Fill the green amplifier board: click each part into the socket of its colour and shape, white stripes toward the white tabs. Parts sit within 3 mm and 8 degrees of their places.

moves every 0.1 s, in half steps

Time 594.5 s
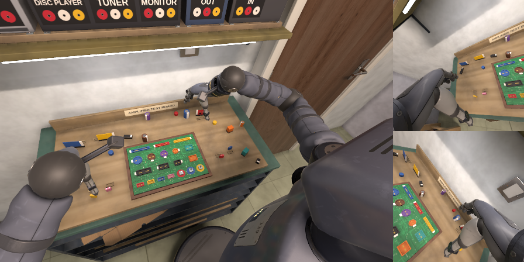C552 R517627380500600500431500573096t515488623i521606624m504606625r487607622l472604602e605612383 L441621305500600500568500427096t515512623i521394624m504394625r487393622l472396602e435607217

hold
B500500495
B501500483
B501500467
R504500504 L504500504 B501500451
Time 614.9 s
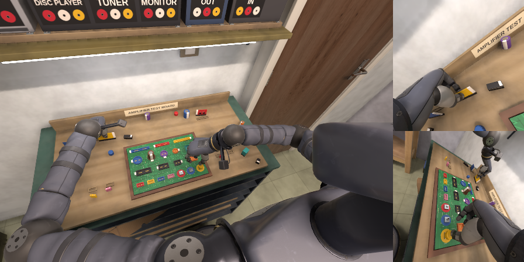C552 R520666343500600500402500517014t515526625i515568625m506543574r490540566l479539559e619636360 L423669372497600508537509407000t515458624i516446626m507457566r490459559l479459553e431619265

R503504497500500503500
R504500496
R504490496
R501482499t501499500
hold
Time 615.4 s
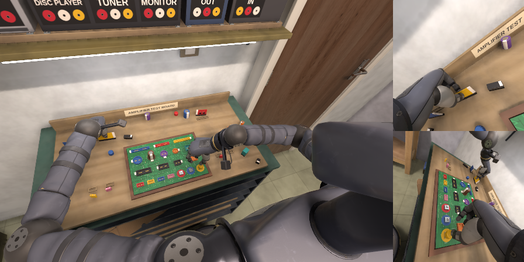C552 R520664342499600500402499517013t515527625i515567625m506544574r490540566l479539559e619635360 L422669372497600508537509407000t515458624i516446626m507457566r490459559l479459553e431619265

hold
R500498500
hold
R504494504500498500500t500493500i500506500 L500494500
R512484516500494500500 L504472499
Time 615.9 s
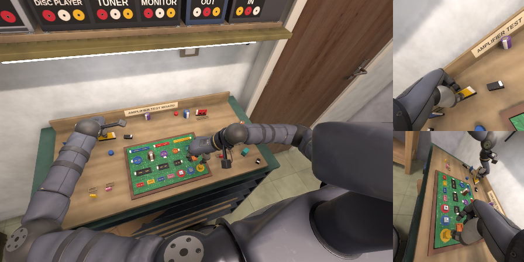C552 R520663342499600500401499517015t515525625i515568625m506544574r490540566l479539559e620635360 L422669372497600508537509407000t515458624i516446626m507457566r490459559l479459553e431619265

R526476533500488500500 L523454501
R546478555500480500500 L558454504500498500500
R560484570500472500500 L590464503
R565490579500470500500 L607478504500498500500
R565496582500468500500 L610490504500496500500
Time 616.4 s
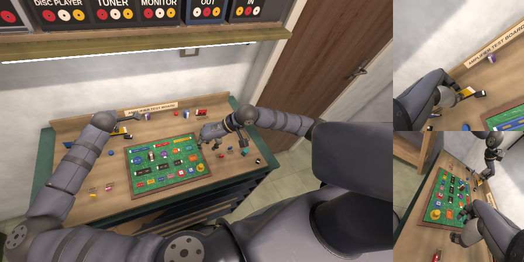C552 R533658357499600500400499497023t515520624i516573626m506544574r490540566l479539559e635627362 L440659373497600509538509408000t515458624i516446626m507457566r490459559l479459553e432618267

R563498583500468500500 L610498504t502494499m500499500e514514536
R565500582500468500500 L610500504499498499500
R566502580500468500500 L612500503499498499500
R565504579500468500500 L613500501500498500500
R564504580501468499500 L612500503500496500500
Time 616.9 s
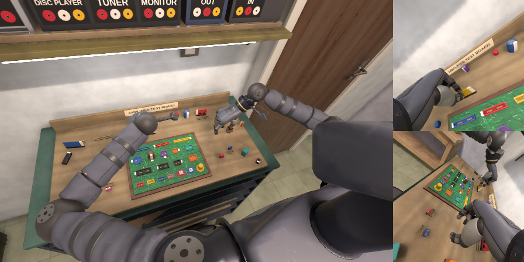C552 R550658380499600500405499468023t515520624i516573625m506544574r490540566l479539559e644622361 L470658374497600509540509409000t516458625i516446626m507456566r490459559l479459553e437624279

R559508576501470499500 L610502504e543522567
R553514566500474497500 L610504504499498501500e547520568
R541518550501480499500 L605506504500498500500e553520566
R523522528501488499500 L593510503499498499500
R508522512 L571514503
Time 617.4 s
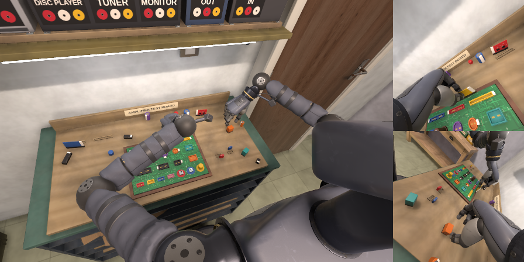C552 R563662395499600500414499449023t515520624i516573625m506544574r490540566l479539559e642621362 L499660375497600508543509410000t516458625i516446626m507456566r490459559l479459553e450630296

R501516501500498500500 L541520500
R500508500 L518520499500498500500
L507514499
L501508499
hold
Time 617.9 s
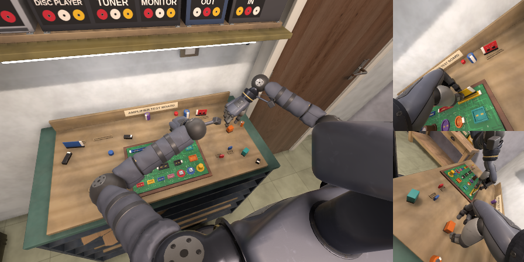C552 R563664396499600500415499448023t515520624i516573626m506544574r490540566l479539559e642622362 L505664375497600508544508411000t516458625i516446626m507456566r490459559l479459553e455633299

hold
hold
R499516496 L500500500500504500500
R500532494 L501500499500506500500
R500534494 L502500496500506500500
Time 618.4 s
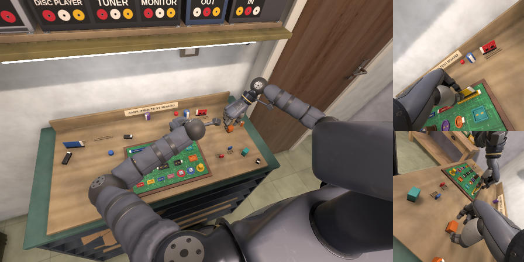C552 R563668395499600500415499448023t515520624i516573625m506544574r490540566l479539559e642623361 L505664375497600508541508409000t516458625i516446626m507456566r490459559l479459553e454633299

R500524497 L502502496500506500500
L501508499
L500514500
R500500500 L500510500
hold
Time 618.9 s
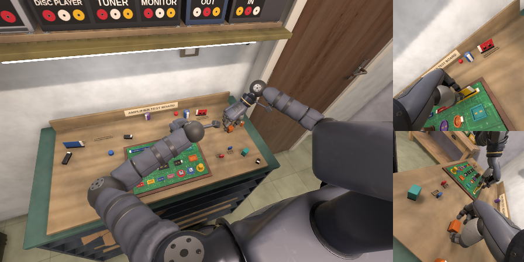C552 R563671395499600500414499448023t515520624i516573625m506544574r490540566l479539559e642624360 L505666374497600508539508408000t516459625i516446626m507456566r490459559l479459553e454634297

L500502500
hold
hold
Rt500505500i499496500 Lt501495498i501505498
R500502500t500506500i499495500 Lt500498499i500502499
Rt500506500i500495500 Lt500501500i500499500
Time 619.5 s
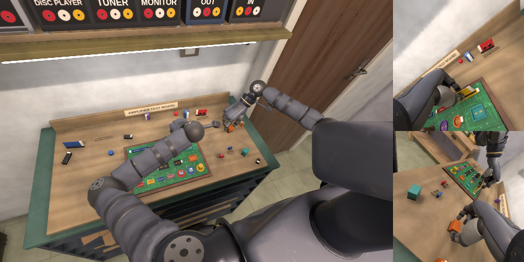C552 R563671395499600500414499448018t515524625i515570626m506544574r490540566l479539559e642625360 L505666374497600508539508408000t516459625i517446626m507456566r490459559l479459553e454634297

Rt500505500i500494500 Lt500502500i500498500
Rt500504500i500494500 L500498500t500503500i500497500
Rt500501500i500498500 L500494500t500504500i499496500
Rt500506498i501494498m500500499l500500499 L500476500t500507500i499495500m500501503r500500502l500501502
Rt501511497i502489497m500500497r500500497l500500498 L498462504m500502504l500502503
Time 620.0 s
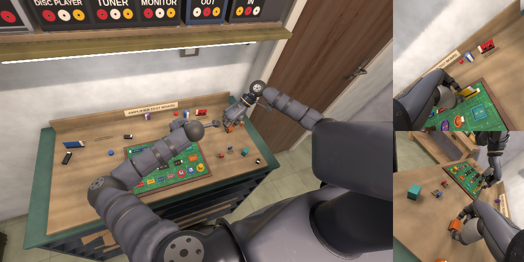C552 R563671395499600500414499448013t515527625i515567626m506544574r490540566l479539559e642625360 L505664374497600508539508408000t516464625i516441626m507456567r490459560l479459554e454633298

Rt501515496i502486496l501500497 L494470517492496497500m500501504
Rm500500497r500500497 L486490526486492494500t499501500m500501503r500500502l501501503
Rt501515496i501486496m500500497r500500497l501501497 L489504521489492494500m500500502
Ri502486496m500500497 L494510508m500500502r500500502
Rm500500497r500500497l500500498 L499520501r500500502l500500502e499500499
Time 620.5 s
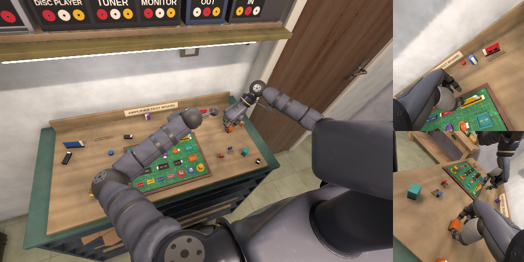C552 R563671395499600500414499448012t515528624i515566625m506544569r490540561l479540555e642625360 L503661379500600500544500410004t515467625i516439626m507457572r490459563l479461558e456631302

Rm500500497r500501497l500500498 L499530499499500501500m500499502r500500502
L499538499
Rm500500497r500501497l500501498 L497546500t501501500r500501501
Lr500501501
Rm500500497r500501498 L493538501
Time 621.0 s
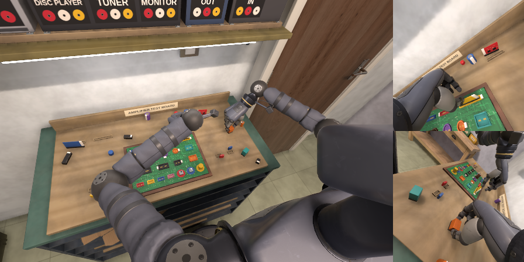C552 R563670394499600500414499448012t515528624i516566625m506544565r490541557l479540552e642625360 L504662378500600501544501410003t513465623i516439626m507456574r490460565l479461560e456631302

Rt502514496m500501498l500501499 L493518501t503503501
L494496503499500501500
Rr499501499l500501499 L497482503t503504502
L500474500
L500480497t500499500
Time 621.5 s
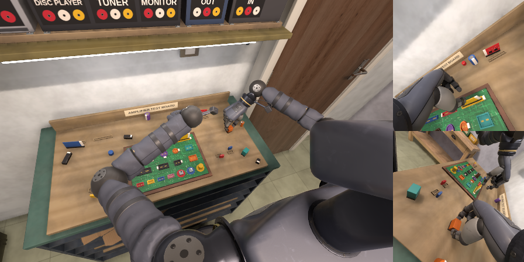C552 R563671395499600500414499448012t516528624i516566625m506545563r490542556l478542551e642625360 L503659379500600500544500410007t517469625i516439626m507456574r490460566l479461560e455630303

Lt498498500
Lt498498499
hold
R500496500 L497498500t500503500i500497500
R500478497 L487486504500504500500t500512500i500489500
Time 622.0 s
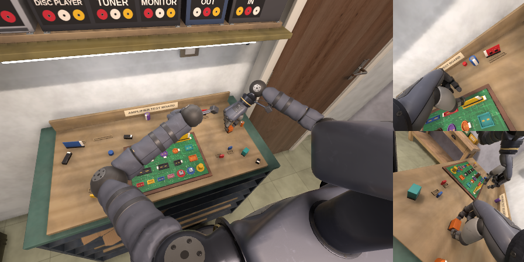C552 R563671395499600500414499448012t516528624i516566625m506545563r490543556l478542551e642625360 L503658378500600500544500410005t515468624i516438626m507456574r490460566l479461560e455629303

R493460493 L473474512500508500500t500513500i499487500
R471454475501504499500e501480507 L450476525500516500500
R448458453501508499500 L435482541500524500500
R434472438500508500500 L450490560500530500500
R427484434499508501500 L480496576501532499500
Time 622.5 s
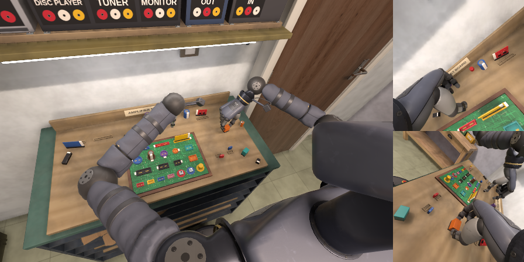C552 R553661386500600501412500452012t516528624i516566625m506545563r490543556l478542551e641622362 L491653388500600499527499404024t515480624i515425626m507456574r490460566l479461560e450624301

R426494432499510501500 L520502580501528499500
R429498432499510501500 L547506580501524501500e549484556
R428500431500508500500 L562510576501522501500
R428500431500508500500 L567514569503518500500
R426502429500510500500 L560524556501514499500
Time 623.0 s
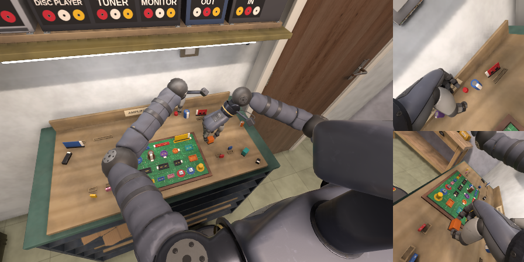C552 R533660367500600500409500459012t516528624i516566625m506545563r490543556l478542551e630625364 L502655408500600500505500400025t515480624i515425626m507456574r490460566l479461560e464621314

R427504434500510500500e449508507 L546528544500510500500
R436508440499508501500e452506504 L529530525501506501500
R448512450500506503500 L514528509
R467518468501504501500 L504520502
R485522484 L503510500
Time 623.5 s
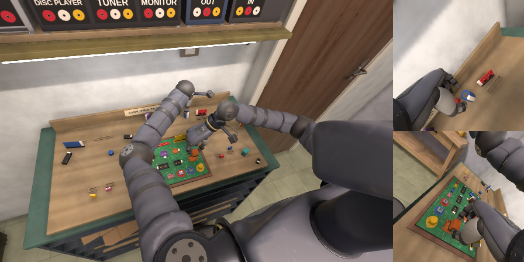C552 R518663353500600500406500466012t516528624i516566625m506545563r490543556l478542551e618627364 L508662415500600500500500400025t515480624i515425626m507456574r490460566l479461560e472622319

R496516496
R500508500
hold
hold
hold
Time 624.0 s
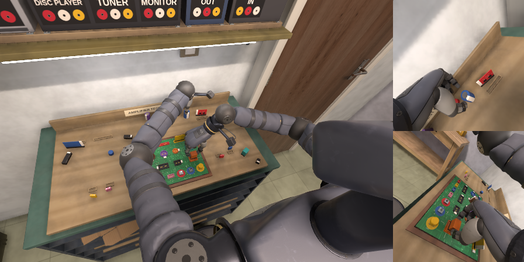C552 R517665352500600500406500466012t516528624i516566625m506545563r490543556l478542551e618629364 L508663415500600500500500400025t515480624i515425626m507456574r490460566l479461560e472623319

R500504500499504499500 L503516500500498500500
R501508501499506499500 L506532500500496500500
R503512500 L503532500500496500500
R501514499 L501522501
R499510499 L500510500
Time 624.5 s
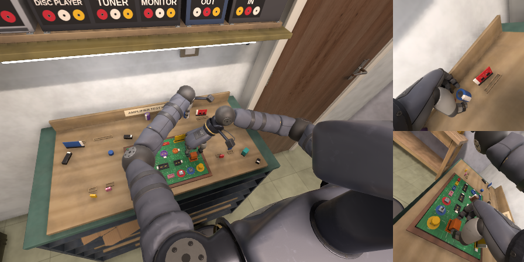C552 R518668352500600499405500469012t516528624i516566625m506545563r490543556l478542551e618630363 L509668415500600500502500400025t515480624i515425626m507456574r490460566l479461560e473625318

hold
R500502500
hold
L500500500
hold
Rt501511498i501489497 Lt500495500i500506500
Rt500504499i500496499 L500502500t500494500
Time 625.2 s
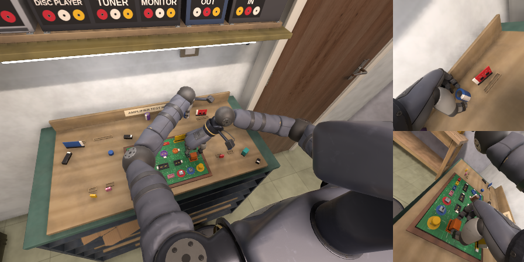C552 R518668352500600500405500468013t516528624i516566625m506545563r490543556l478542551e618630363 L509669415500600500502500400021t515478624i515428626m507456574r490460566l479461560e473625318

Rt500499500i500501500 Li500507500
Rt500498500i500502500 Lt500496500i500507500
Rt500497500i500503500 Lt500496500i500507500
R500500500t500497500i500503500 Lt500499500i500503499
R500494500 Lt500494499i501507498m499500499r500500499l500499499
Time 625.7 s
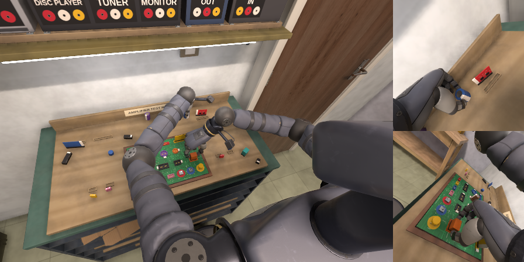C552 R518668352500600499405500468018t515524624i515570625m506545563r490543556l478542551e618630363 L509669415500600500502500400015t515475625i515434626m507456574r490460566l479461560e473626318

R500476500i500502500m500499505r500500503l500498504 Lt501490497i502511496m500500497r500500497l501500497
R496462498m500498507r500499503l500499503 Lt501488497i502511497l501500497
R478472491500498500500m500498508r500498507l501498506 Lt501487497i502512497m500500497r500500497l501499497
R461490484501496501500m500500506r500499504l501500503 Lm500500497r500500497l501500497
R466504487501496501500m500500502l500500503 Lm500500497l500500498
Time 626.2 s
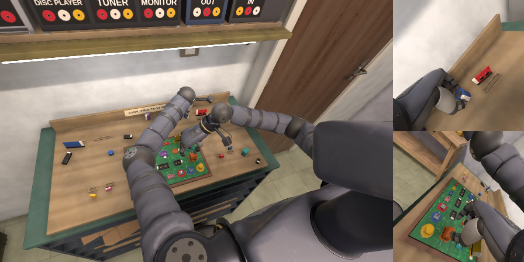C552 R512662350500600500406500467019t515523624i515571626m506543572r490541562l478540557e613628364 L509669415500600500502500400014t515474624i515435626m507456570r490460561l479461555e473626318

R485512495m500501502r500500502l500500502 Lm500500497r500500497l500500498
R499524499
R503534500r500500502 Lm500500497r500499497l500499498
R503544500m500500501r500500502l501500501
R501550501t500499501 Lm500500497l500499498
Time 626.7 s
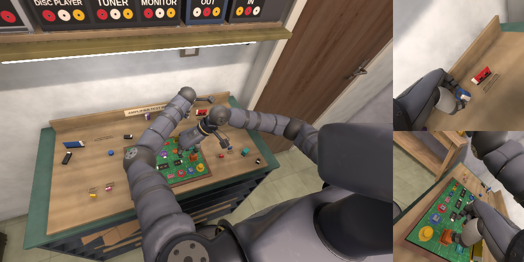C552 R511664350499600501406500466019t515523623i515571626m506543574r490541565l478540559e611629363 L510668414499600500502501400014t515474624i515435626m507456566r490459557l479460552e473625318

R501552501 L496506504499500499500m500500497r499499499
R501548501
R503524503 L496504507
R503500503 Lm500499499r500499499l500499499
R501484501t501499502
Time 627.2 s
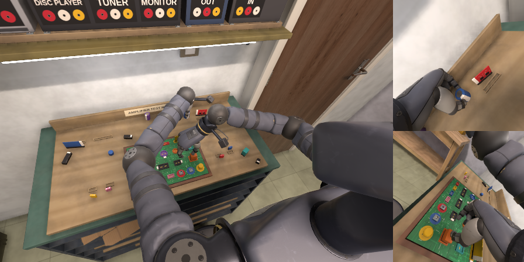C552 R511664350501600501406502466019t515523624i515571626m506543574r490541565l479540559e610628364 L509669415500600500502500400014t515474624i515435626m507455563r490458556l478459551e473626318

R501476501t500498502
R501480499t500499500
Rt500500499r500499501
Rt500501499
hold
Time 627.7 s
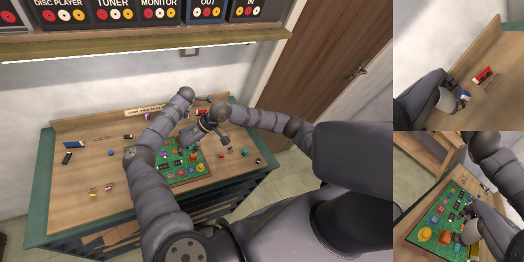C552 R511660350500600500406500466020t515522625i515571626m506543574r490540566l479540559e611627364 L509669415500600500502500400014t515474624i515435626m507455562r490458556l478458551e473626318

R503498500t500498500i500502500 L500496500
R517486503500496500500 L501478499
R534476507500492500500 L499456496500502500500
R560476512500488500500 L488440481500514500500
R584482517500484500500 L477438467500524500500e446476477
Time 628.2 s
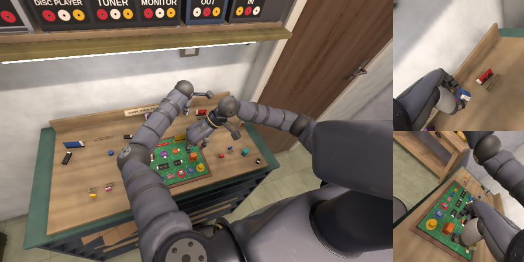C552 R521656352499600500408499460023t515521625i515573626m506543574r490540566l479540559e617625365 L507659412500600500495500400014t515474624i515435626m507455562r490458556l478458551e470623318

R597490519500480500500 L468452456500532500500
R600496519499478499500e585486492 L465470451500536500500
R600498519499478499500 L464488449499536499500
R600500519500478497500 L464496449499536499500
R601502521500480497500 L465498451500536500500t502487497r500499500
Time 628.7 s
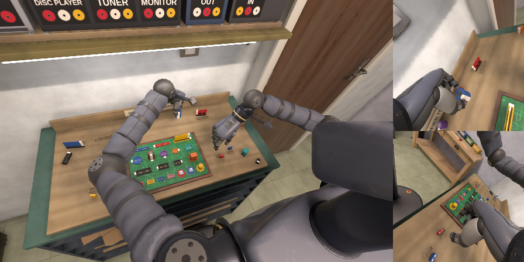C552 R548655358500600500418500442023t515521625i515573626m506543574r490540566l479540559e640622362 L498653399500600500463500407014t515474624i515435626m507455562r490458556l478458551e455621308

R601504521499480499500 L465498451500536500500
R601508521499478499500 L464500449499536499500
R597514519499478499500 L464500449499536499500
R581522517500482500500 L465502451499536501500
R565530514500488500500 L465500451499536501500
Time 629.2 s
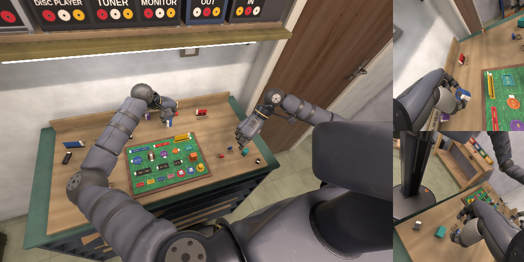C552 R573659363499600500430499429023t515521625i515573626m506543574r490540566l479540559e659620354 L488653385500600500434500425014t516474624i515435626m507455562r490457556l478458550e446622297

R538532508500492497500 L465500451500536500500
R515530502500496497500 L462500450499536499500
R503520500 L462502450499536499500
R500510500 L462500450500536500500
L465500451499538501500
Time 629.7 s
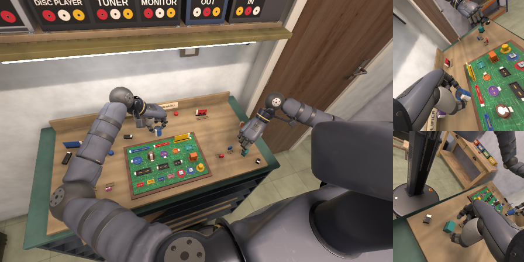C552 R577664363500600500432500427023t515521625i515573626m506543574r490540566l479540559e662621351 L478653372500600501413500451014t516474624i515435626m507455562r490457556l478458550e440621288

L465500451499536501500
L465500451500536500500
L464500449499536499500
L464502449497536500500e487488480
Re501492501 L465504451499536501500
